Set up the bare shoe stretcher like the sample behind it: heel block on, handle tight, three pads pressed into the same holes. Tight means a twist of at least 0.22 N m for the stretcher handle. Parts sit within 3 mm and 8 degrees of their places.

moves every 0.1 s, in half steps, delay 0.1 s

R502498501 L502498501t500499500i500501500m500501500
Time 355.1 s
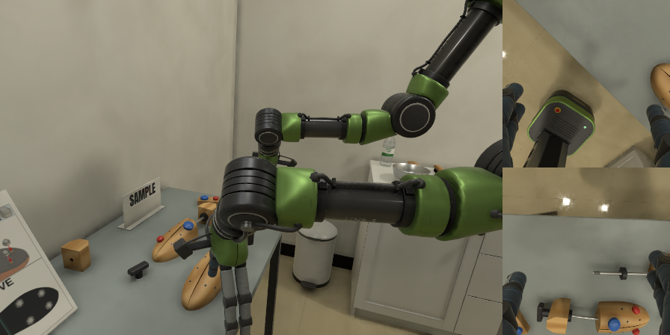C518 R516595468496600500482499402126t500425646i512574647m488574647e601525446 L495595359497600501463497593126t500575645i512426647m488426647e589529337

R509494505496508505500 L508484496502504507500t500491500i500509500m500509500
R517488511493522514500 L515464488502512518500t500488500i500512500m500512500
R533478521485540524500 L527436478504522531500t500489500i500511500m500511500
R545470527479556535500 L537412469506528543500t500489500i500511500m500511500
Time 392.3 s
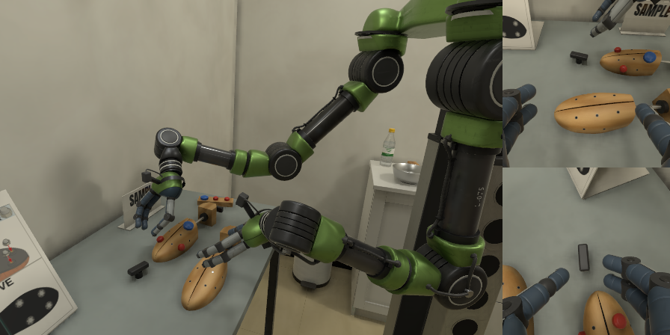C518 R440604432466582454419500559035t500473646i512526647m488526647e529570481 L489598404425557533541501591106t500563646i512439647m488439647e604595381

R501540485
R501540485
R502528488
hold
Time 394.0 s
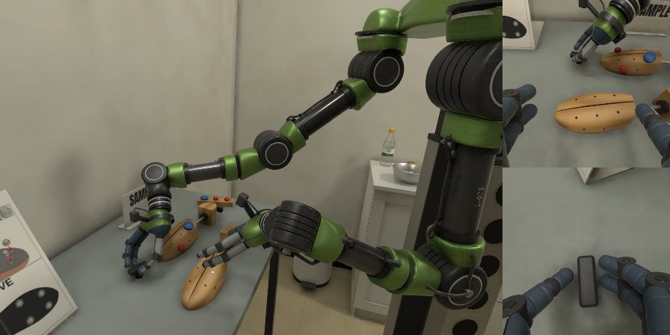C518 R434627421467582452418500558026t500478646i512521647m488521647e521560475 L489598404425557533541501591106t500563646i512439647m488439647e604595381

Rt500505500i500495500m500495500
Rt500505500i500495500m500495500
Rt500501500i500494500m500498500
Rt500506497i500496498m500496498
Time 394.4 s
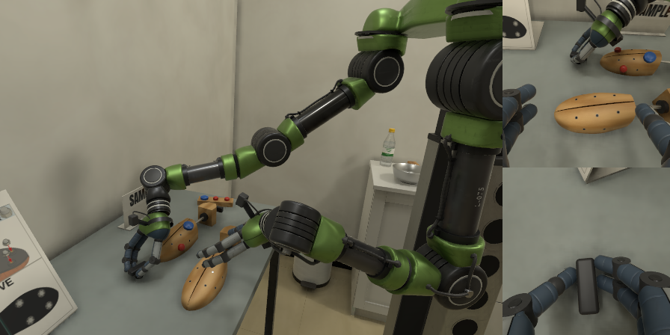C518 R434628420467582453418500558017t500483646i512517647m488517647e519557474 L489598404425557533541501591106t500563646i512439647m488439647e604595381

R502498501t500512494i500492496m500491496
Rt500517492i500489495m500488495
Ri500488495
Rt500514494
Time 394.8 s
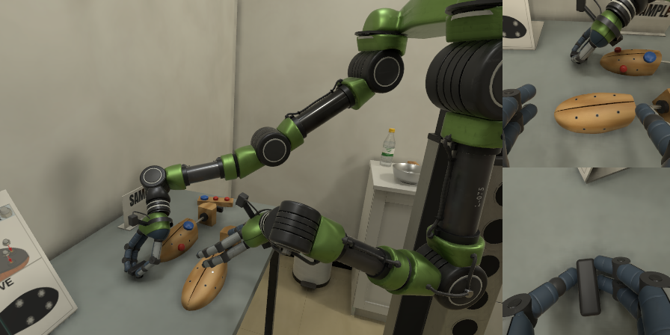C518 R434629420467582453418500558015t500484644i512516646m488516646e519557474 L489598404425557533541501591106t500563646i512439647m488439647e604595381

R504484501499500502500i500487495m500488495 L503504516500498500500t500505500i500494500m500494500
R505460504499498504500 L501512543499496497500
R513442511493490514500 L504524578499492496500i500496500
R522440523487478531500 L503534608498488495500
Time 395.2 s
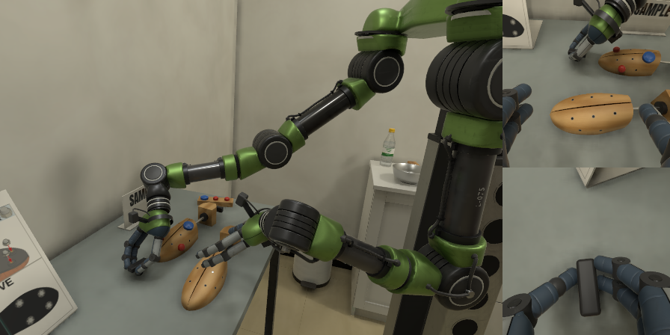C518 R434625420466581452418499557014t500485644i512516646m488516646e520559475 L489599408425558532540500592116t500567646i512434647m488434647e605595381

R534448536480466550500 L505542627499488497500
R545458546477460564500 L505544638497488501500
R553462553478460573500 L506542630499490504500
R559466560481462576500 L506534613500492506500
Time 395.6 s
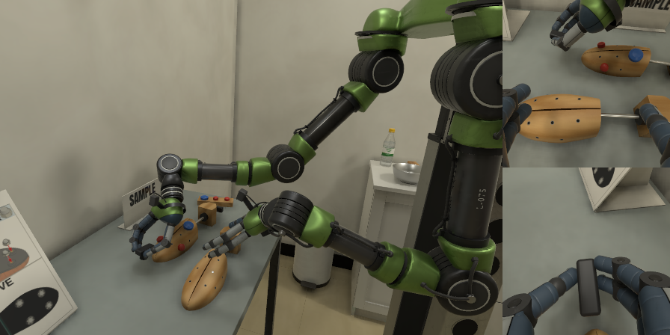C518 R439617426456564438412481543014t500485644i512516646m488516646e531572480 L489606428424560526533501594117t500568646i512433647m488433647e607594377

R564466564486466580500 L505524580502494507500
R569468568490468581500 L504514546
R572470571493470583500
R574474576497474584500 L502500505
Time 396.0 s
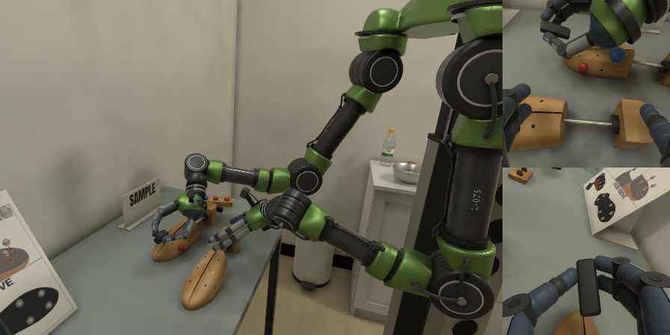C518 R447611435447540425419450530014t500485644i512516646m488516646e549584487 L490610440422558523530502595117t500568646i512433647m488433647e605594375

R575478580502476584500
R578484584507478586500
R578490584513478586500
R578496584519478583500
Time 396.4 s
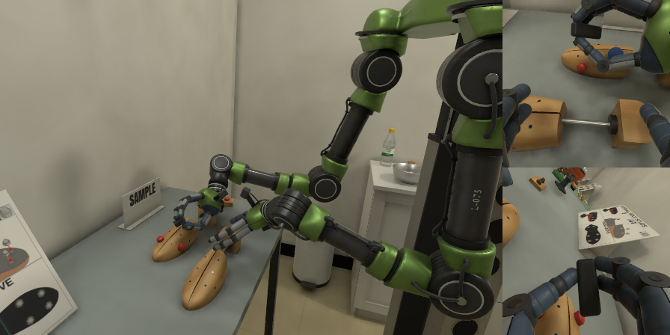C518 R459607447446514417447417520014t500485644i512516646m488516646e566591492 L490610441421557524530502595117t500568646i512433647m488433647e605594375

R574502582526478582500
R571506581531478579500
R568512576536478577500
R566516571540478576500
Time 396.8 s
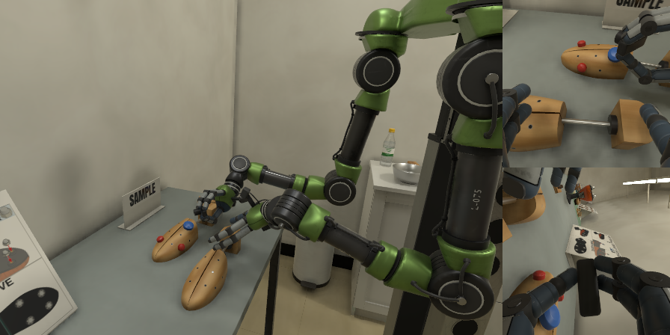C518 R473607463454501411495400502014t500485644i512516646m488516646e580594493 L490610441421557524530502595117t500568646i512433647m488433647e605594375

R564520564544476571500
R562526559547474568500
R559534549551470565500
R555540541554468562500
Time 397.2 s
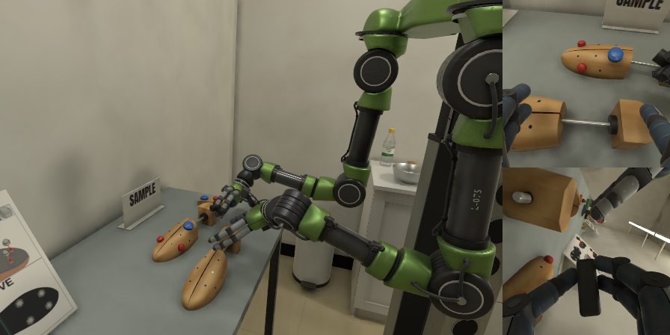C518 R483610473465508406536409479014t500485644i512516646m488516646e589595492 L490610441421557524530502595117t500568646i512433647m488433647e605594375

R552546532555464558500
R549550524557462555500t500513495
R548554515557458553500
R545556510556456550500
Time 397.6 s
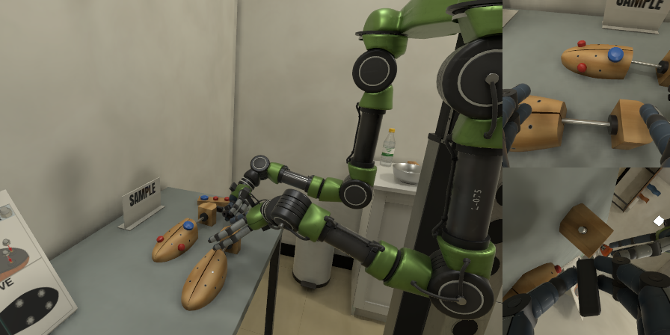C518 R492619479479528406568435465014t500485644i512516646m488516646e594595490 L490610441421557524530502595117t500568646i512433647m488433647e605594375

R540552506552458544500
R533544502544464537500
R523530500531474526500
R513518498
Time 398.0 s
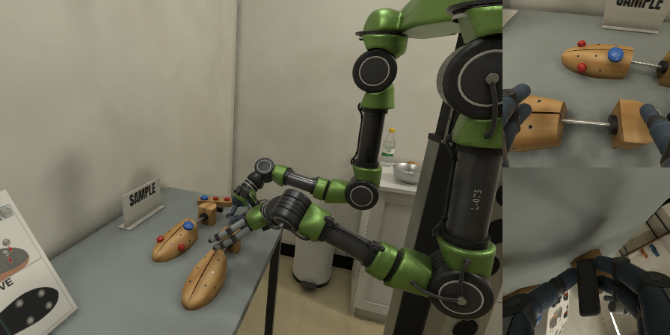C518 R498628480490550414588464469014t500484644i512516646m488516646e598595488 L490610441421557524530502595117t500568646i512433647m488433647e605594375

R506506500507492505500
hold
hold
hold
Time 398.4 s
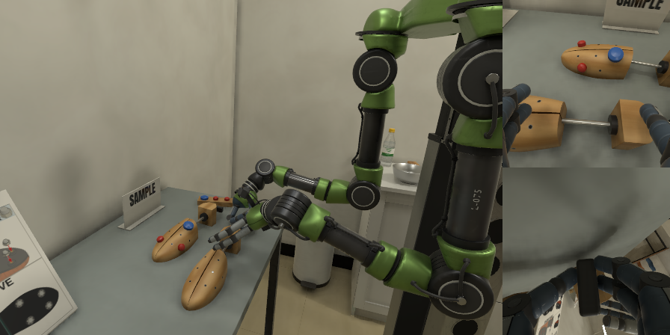C518 R500629480492554416591469472014t500484644i512516646m488516646e599595488 L490610441421557524530502595117t500568646i512433647m488433647e605594375

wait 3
R501498496 L501500498
hold
hold
L503498499
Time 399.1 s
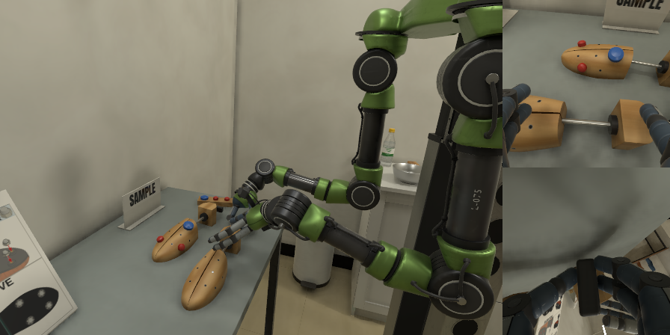C518 R500629480493554416591469472014t500484644i512516646m488516646e599595488 L490610440421557524530502595117t500568646i512433647m488433647e605594375

hold
Ri500486495m500488496
L503502499
R500498489503502499500 L500514500498500499500
R499498480503502497500 L497528501
R497498473 L496534501
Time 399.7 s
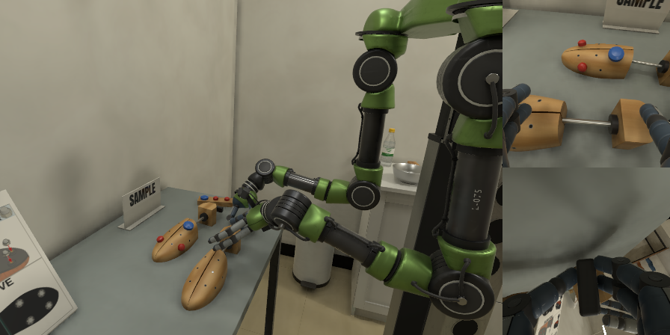C518 R499629479492554416591469471014t500484644i512516646m488516646e599595488 L490611440422557523530502595117t500568646i512433647m488433647e605594375

R497498473501500496500 L497532501
R496498475 L500528500
R496498477 L500524500
R495498479 L503516499
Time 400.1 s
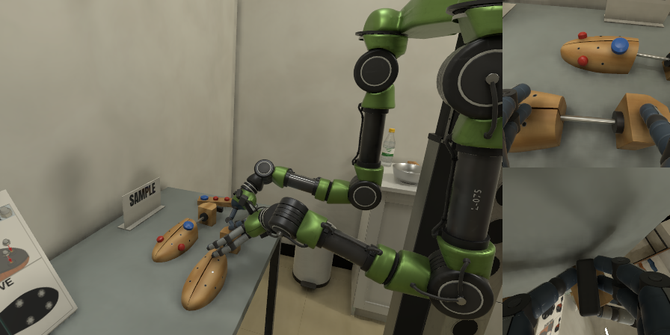C518 R499629475493556417590467471014t500484644i512516646m488516646e600595488 L489616441422558523530502595117t500568646i512433647m488433647e605594375

R495498479499500497500 L503516499
R495498483495500485500
R495498490491500471500 Lm500504501
R498498495487500461500 Lm500506502
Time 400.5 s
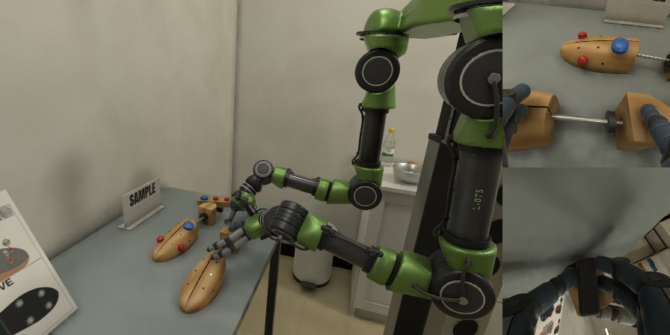C518 R498629472495555417589465471014t500484644i512516646m488515646e599595489 L489616441421557524530501596120t500568645i512433647m488429645e605594375

R499500497485500454500 Lm500507502
R501498498485500452500 Lm500508502
R501498498487500455500 Lt500499500m500509503
R501498498491500467500 Lm500510503
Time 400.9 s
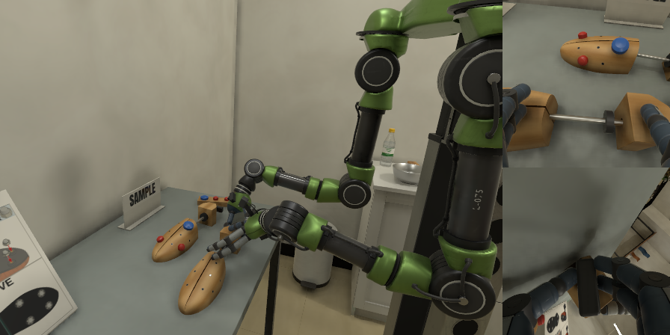C518 R498629472507548413578443475014t500484644i512516646m488515646e591595491 L489617441421557524530501596120t500568645i512433647m488429645e605594375

Lm500511503
Lm500512503
Lm500513503
Lt500498501m500514504
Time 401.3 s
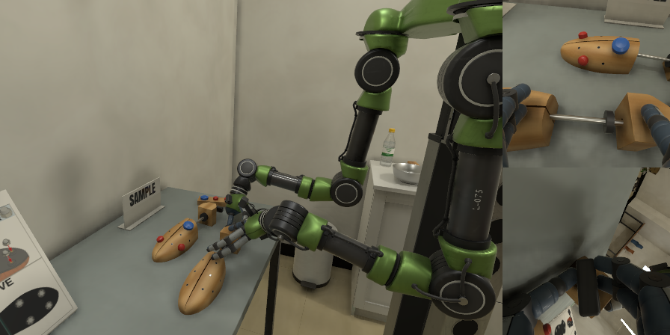C518 R498629472513543411569432477014t500484644i512516646m488515646e586595492 L489617440421557523529501596120t500568645i512433647m488429645e605594375

Lm500514504
R502500505 L504508501m500515504
R506500517 L504496501t500497501m500516504
R509498527502500507500 L502484501
R511496529505498515500 L503474499t500497501m500515503
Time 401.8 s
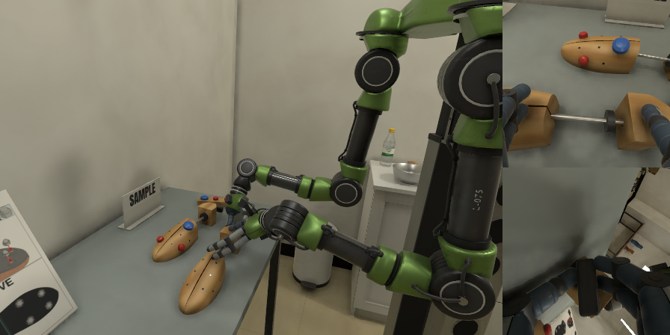C518 R499629472513543411569431477014t500484644i512516646m488516646e586595493 L489616440421557523529502596119t500568645i512433647m488432646e605594375

R508494524512498530500 L501466492500502500500t500499500
R505494515519496547500t500513496i500486494 L501464479t500501500m500496499
R503498503523496555500 L503470475m500490498
R501502496521496552500 Lm500489498
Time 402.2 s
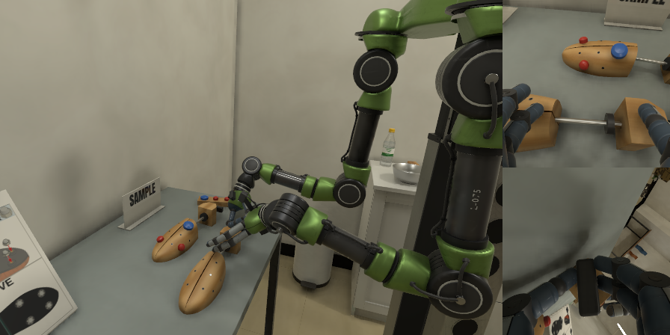C518 R499628477508549413578443474014t500484645i512516646m488515646e590595491 L489612439422558523530503595110t500566646i512433647m488445649e605595375

R500504494517496540500 Lm500493498
hold
hold
hold
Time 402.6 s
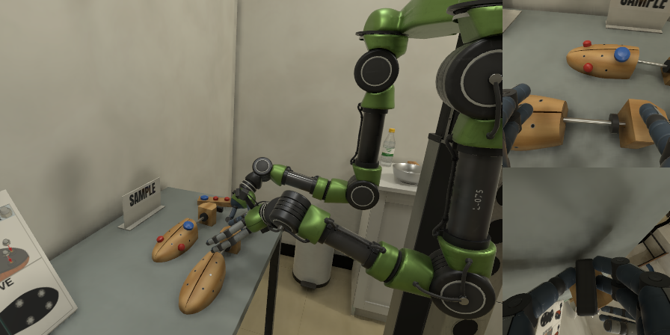C518 R499629476497559419590466472014t500483645i512515646m488515646e598595488 L489610437422558524530502595116t500567646i512433647m488435647e605594375

hold
hold
R500484494499500502500
R498470487497498501500
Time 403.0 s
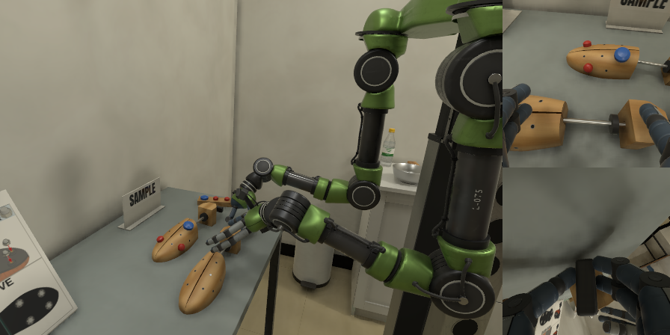C518 R499629476496559420590468472014t500483645i512515646m488515646e599595488 L489610437422558523530502595117t500567646i512433647m488434646e605594375

R494470476
R493478468
R491490467
R494494470
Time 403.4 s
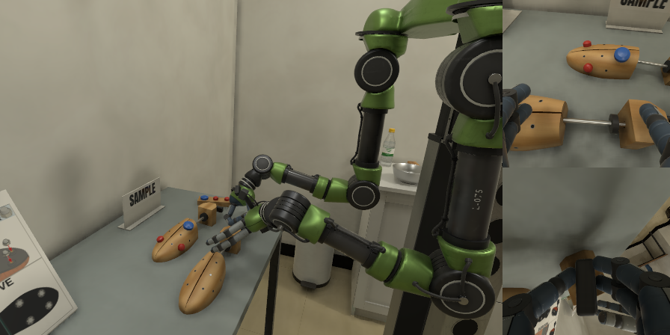C518 R498625472496558419591468473014t500483645i512515646m488515646e598595489 L489610437422558523530502595117t500567646i512433647m488434646e605594375

R495498479
R497498484
R499498491499500502500
R501498496
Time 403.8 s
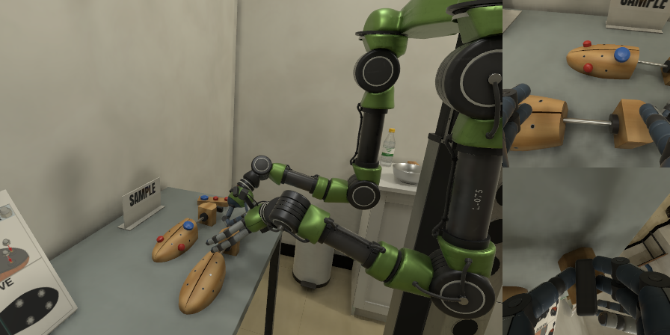C518 R497625469496558419591468473014t500483645i512515646m488515646e598595489 L489610437422558523530502595117t500567646i512433647m488434646e605594375

R507500511
R510500525
R514504537t500515494i500488495m500490496
R515508542
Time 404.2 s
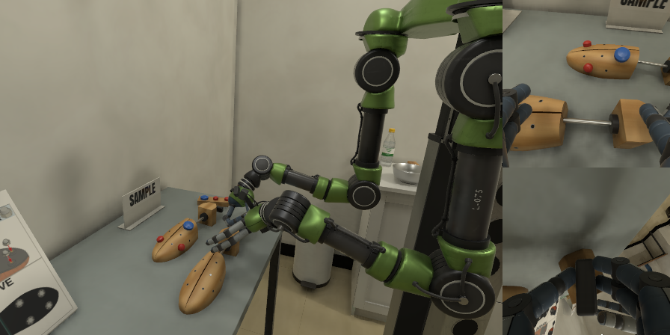C518 R498625471496558419591469473014t500483645i512515646m488515646e599595489 L489610437422558523530502595117t500567646i512433647m488434646e605594375

R513520535
R508530524
R504526512
hold
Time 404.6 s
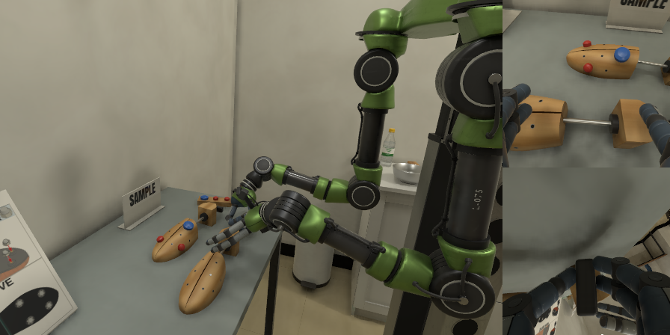C518 R499628476496558419591469473014t500483645i512515646m488515646e599595488 L489610437422558523530502595117t500567646i512433647m488434646e605594375

R502504501
hold
hold
R498498487497498501500 L497514501
R496498475 L495530502
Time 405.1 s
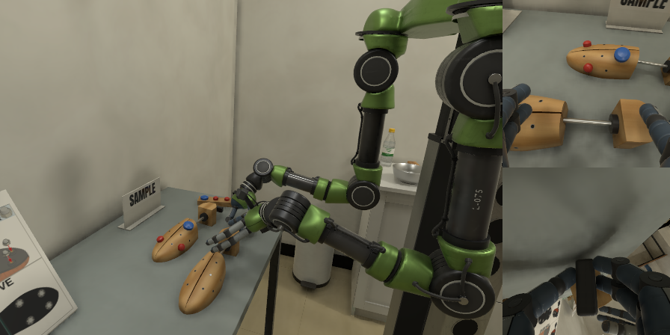C518 R499629477496558419591469473014t500483645i512515646m488515646e599595488 L489610437422558523530502595117t500567646i512433647m488434646e605594375

R493498468496498501500 L495536502
R492498469 L497534501
R493498472 L500528500
R494500475498500499500 L502526501
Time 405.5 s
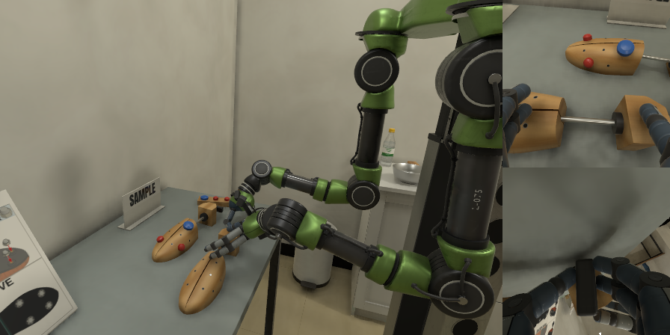C518 R498629473497557418591468475014t500483645i512515646m488515646e599595489 L488615438422558523530502595117t500567646i512433647m488434646e605594375

R496498482494500487500
R500500489491500471500 L503516499
R499498496487500459500 Lm500502501
R499498497487500455500
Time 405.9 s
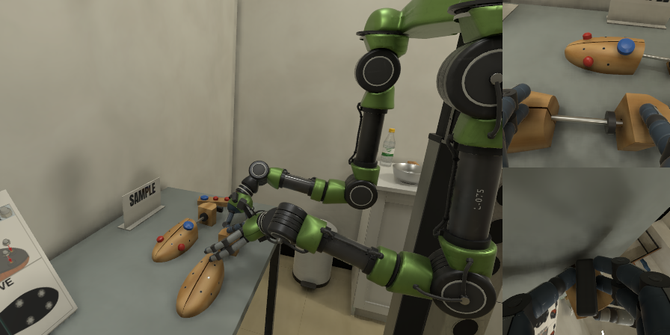C518 R498629469501554416588460476014t500484645i512515646m488515646e596595489 L488616438421556524530501595118t500567646i512433647m488431645e605594375

R501500498485500454500 Lm500504502
R501500498487500455500 Lt500501499m500505502
R501498498491500467500 Lm500506502
hold
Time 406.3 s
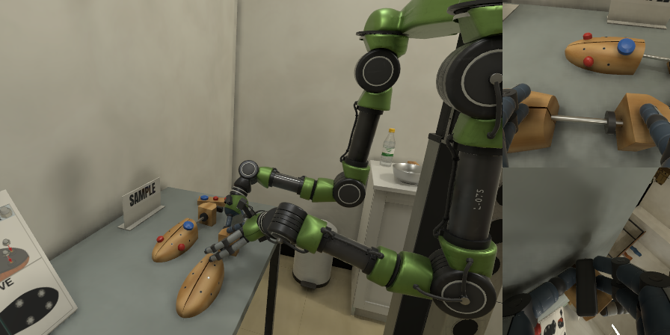C518 R498629469514545412575437480014t500484645i512515646m488515646e588595492 L488616438421556524530502595119t500568645i512433647m488431646e606594375

Lm500507502
L503514499499502497500
Lm500507502
Lm500508502
Lt500500501
R502498505499500502500 L504504499t500499501m500509502
R505498515501500504500 L508484501
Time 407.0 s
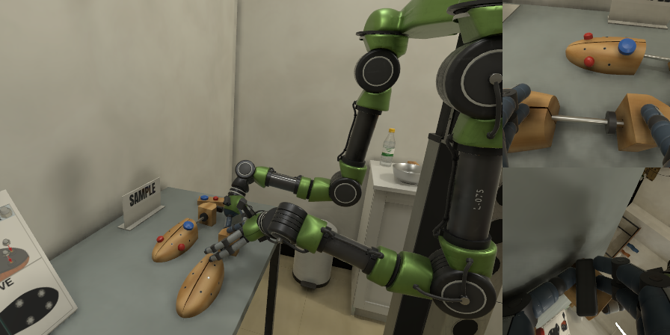C518 R498629469516543411572433481014t500484645i512515646m488515646e585595493 L487616438421557523529502596119t500568645i512433647m488431646e606594375

R508492520506502517500 L524472504500502500500m500509502
R507484515514504537500 L545470512502502505500m500508502
R508476507519506552500 L568482518504502508500m500498500
R506472500523506559500 L585500524505502510500m500495499
